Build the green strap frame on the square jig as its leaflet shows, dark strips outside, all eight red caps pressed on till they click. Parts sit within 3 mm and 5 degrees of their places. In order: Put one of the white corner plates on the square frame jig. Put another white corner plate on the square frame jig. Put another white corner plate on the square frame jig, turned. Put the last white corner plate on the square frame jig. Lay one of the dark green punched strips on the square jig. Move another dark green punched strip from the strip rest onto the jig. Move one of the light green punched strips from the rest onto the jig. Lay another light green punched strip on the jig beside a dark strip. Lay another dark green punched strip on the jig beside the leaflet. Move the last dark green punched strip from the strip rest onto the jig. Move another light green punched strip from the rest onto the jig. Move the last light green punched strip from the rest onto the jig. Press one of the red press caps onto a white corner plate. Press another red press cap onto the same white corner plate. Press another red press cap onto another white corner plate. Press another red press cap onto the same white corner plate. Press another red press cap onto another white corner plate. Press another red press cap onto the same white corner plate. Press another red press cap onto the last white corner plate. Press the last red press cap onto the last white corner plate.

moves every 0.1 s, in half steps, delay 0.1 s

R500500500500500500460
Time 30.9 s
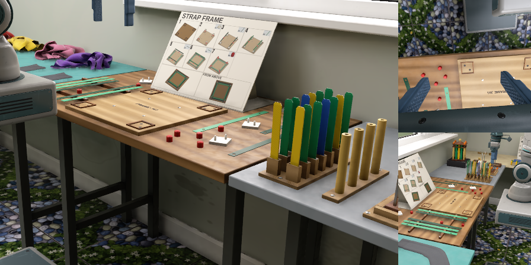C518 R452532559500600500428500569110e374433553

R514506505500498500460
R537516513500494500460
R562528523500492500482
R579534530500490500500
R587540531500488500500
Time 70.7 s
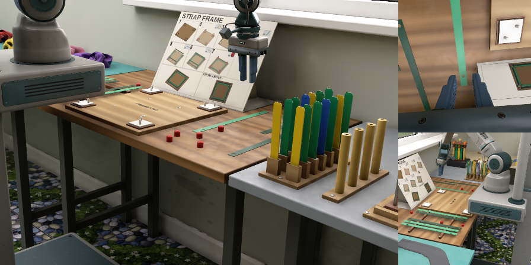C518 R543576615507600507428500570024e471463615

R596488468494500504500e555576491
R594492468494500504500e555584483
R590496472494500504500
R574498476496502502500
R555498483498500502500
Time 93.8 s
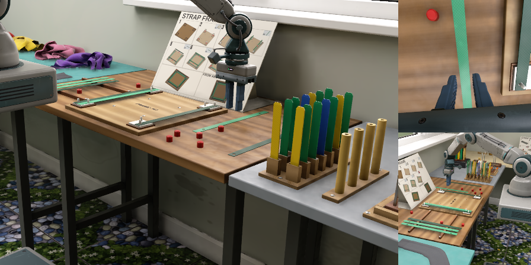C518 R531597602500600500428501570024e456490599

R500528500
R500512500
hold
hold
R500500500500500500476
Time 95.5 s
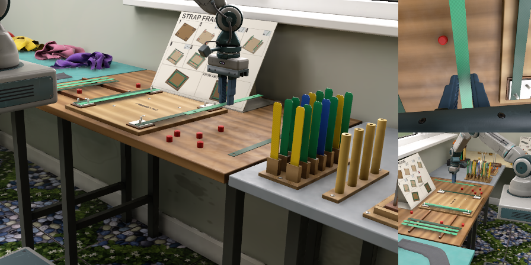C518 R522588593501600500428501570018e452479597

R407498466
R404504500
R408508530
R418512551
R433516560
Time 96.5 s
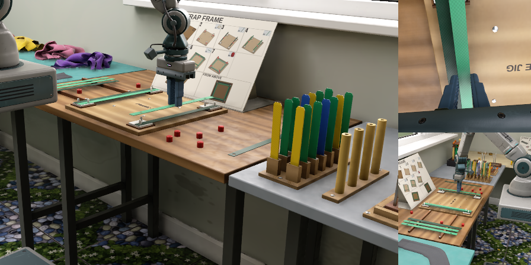C518 R488593602501600500428501570018e437462603

R500500500
R500502500
R500510500
R500518500
R500518500
R500514500
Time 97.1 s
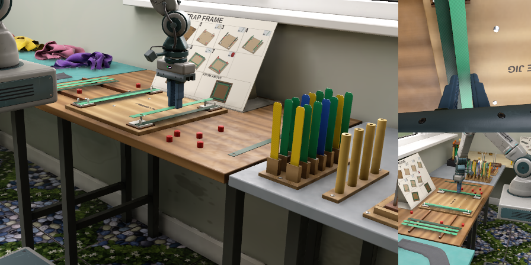C518 R489595602501600500428501570018e438464603

R500512500
R500512500500500500510
R500508500500500500509
hold
hold
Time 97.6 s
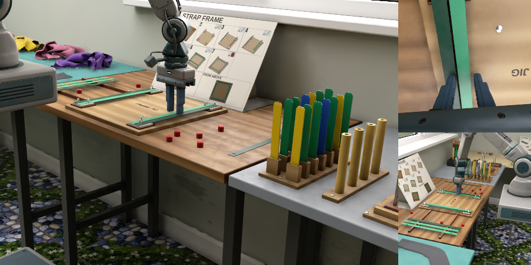C518 R489598602501600500428501570027e440466603

R500500500
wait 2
R502472498
R508444495
R529428482
R555428465500500500497
R576442450
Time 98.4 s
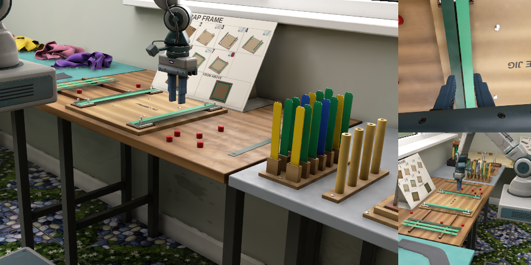C518 R491589600501600500428501570027e437460602

R586460443500498500500
R591470440e540526469
R593474440e544534470
R593478440e547540466
R595484438500498500500
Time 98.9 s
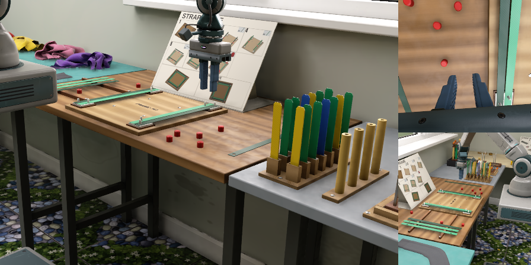C518 R514577585501600500428501569024e445464593

R595488438
R595490438
R591494438
R588496443500498498500
R574498454
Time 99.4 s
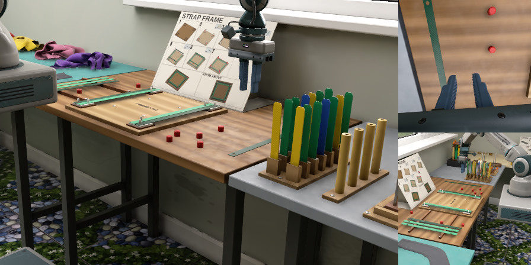C518 R539574568500600500427500568024e459480580

R555498465
R529500482
R509500493
hold
hold
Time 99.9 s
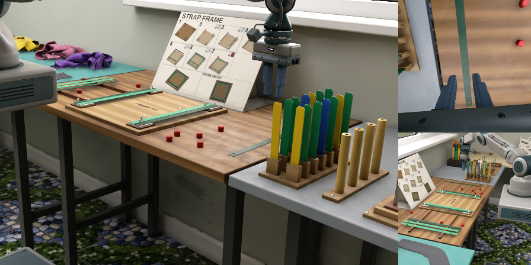C518 R551573560500600500426501568024e466494571

R500528500
R500558502
R500588500
R500600500
R500596500
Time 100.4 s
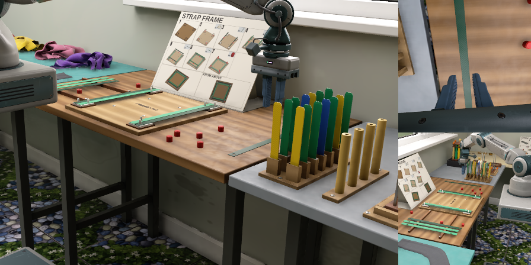C518 R551584560501600499426501568024e467499571

R502580500
R500556500
R500534500
R500514500
hold
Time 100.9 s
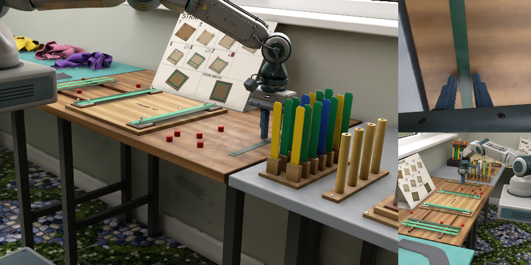C518 R551603560501600500426501567024e469512569

hold
R500500502500500500476
hold
hold
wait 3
R498472500
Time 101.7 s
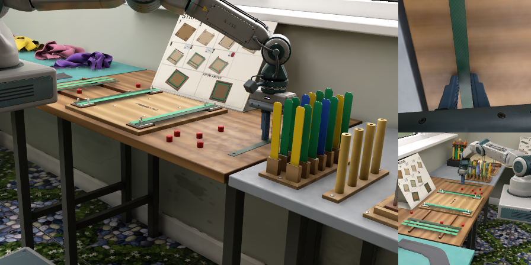C518 R551604560501600500426501568018e469512569

R496444502500498500500e493454513
R477428518500486500500e485422531
R457434536500472500500
R440452553500464500500
R429474560500462502500
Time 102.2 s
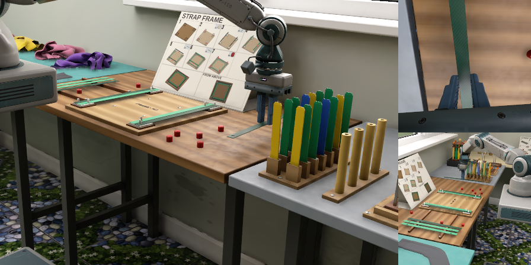C518 R547591564501600500420501560018e466496575

R427490566498460502500
R430496570498460502500
R432500572500460500500
R434500574500462500500
R436500576500462502500e465466539
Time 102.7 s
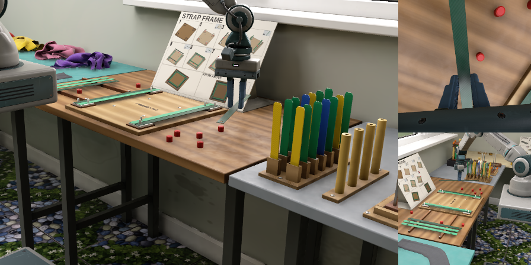C518 R528588582501600500404501526018e456477586

R438502579500460502500
R441502581500462500500
R444502581500462500500
R447502583500462500500
R449504585500462502500
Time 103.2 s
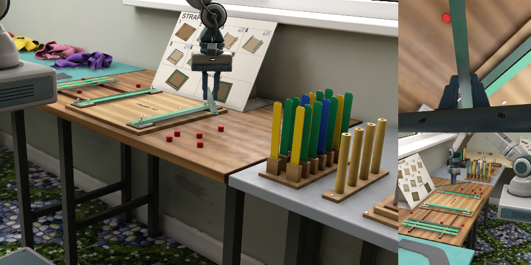C518 R512588603501600500400501490018e447469595

R453504586500460500500
R455506588500460500500
R457506590500462500500e477504542
R461508592500462500500e478510544
R463510591500462500500
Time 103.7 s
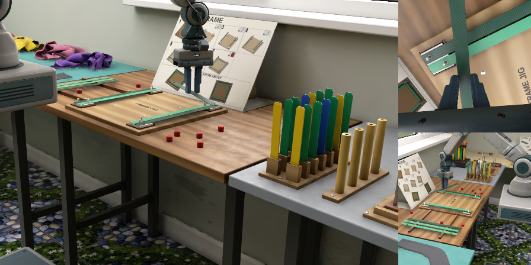C518 R499589627501600500411500455018e441468605

R467512587500462500500
R474512574502468500500
R481512556502476500500
R491506531
R499502510500496500500
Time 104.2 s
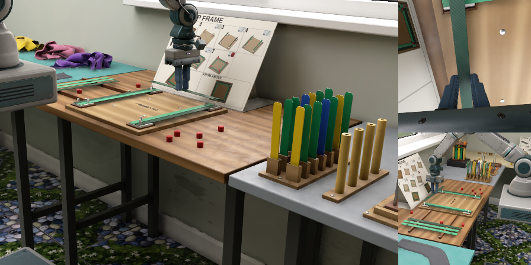C518 R492592648501600500429501430018e438473614

hold
hold
R500508498
R500516500
R500518500
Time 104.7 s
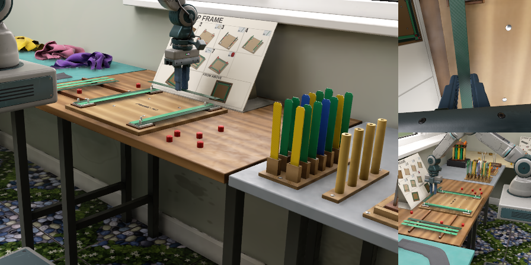C518 R492593649501600500430501428018e438474615

R500512500
R500510498
R500510500
R500510500
R500510500500500500510
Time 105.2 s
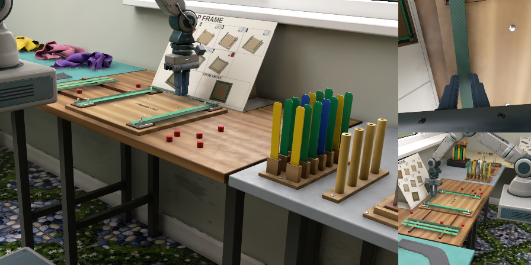C518 R492597649501600500430501429018e439476615

R500506500500500500509
hold
hold
hold
hold
R498472500
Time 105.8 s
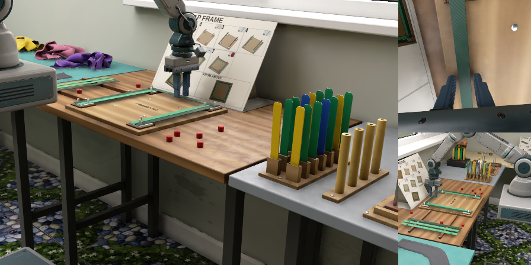C518 R491598650501600500430500429027e439477616

R494444502500504500500
R479430508500518500500
R459434513500530500495
R442446521500538500500e439452517
R432458526498540502500
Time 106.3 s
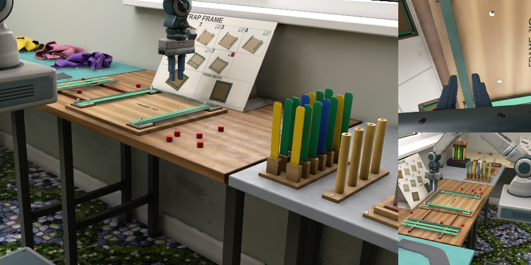C518 R485584652501600501420501440022e432467615

R426468528498538502500
R424474528500538500500
R422478529500540500500
R420482529500540500500
R420484531500538500500
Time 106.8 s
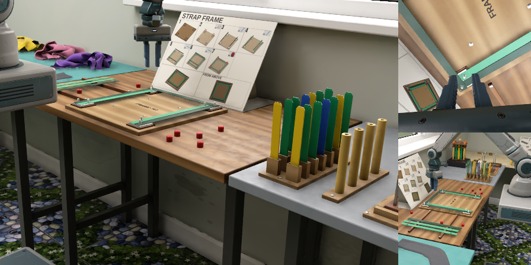C518 R465576660501600500403501474022e416458620

R420484529500538500500
R420488529498538502500
R420490531498538502500
R420492531500540500500e435492515
R420492529500540500500e433494514
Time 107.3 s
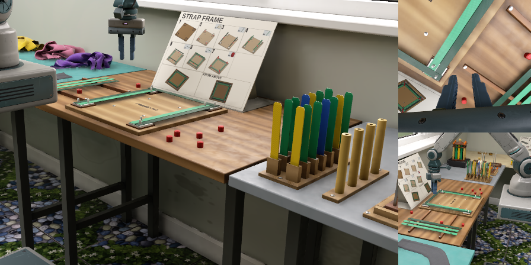C518 R444573668500600500401500510022e400453623

R420492531500538500500
R420494531500538500500
R420496529500538500500
R420496529500538500500
R420496529500540500500
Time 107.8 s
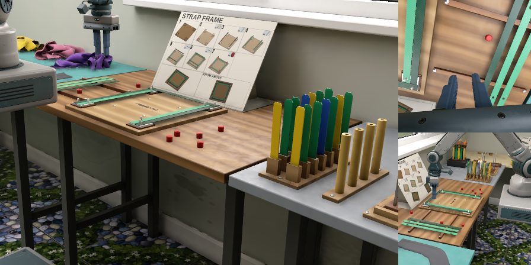C518 R422571676501600500411500545022e382452626

R420498531500538500500
R430500526500534500500
R444500521500528500500
R469500513500516500500
hold
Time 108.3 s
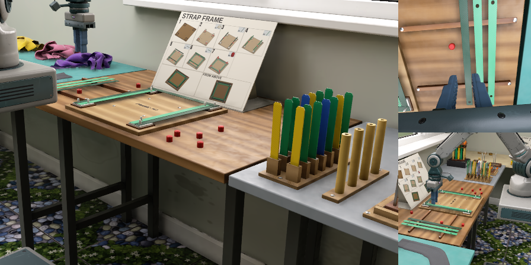C518 R404571684501600500429501570022e368453628

hold
hold
hold
hold
R500528500
R500558500e502532530
